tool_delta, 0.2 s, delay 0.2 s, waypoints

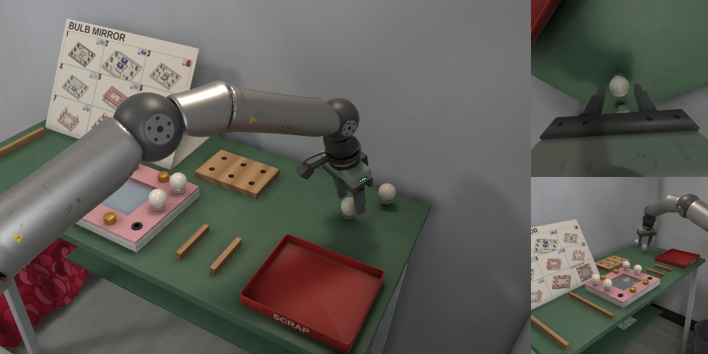R 205 647 828, 26 96 14, -49 0 87, 53. Base. Camera 702, 2 58 81, 100 -3 0

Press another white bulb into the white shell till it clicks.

R504500514500501501500 B500500500
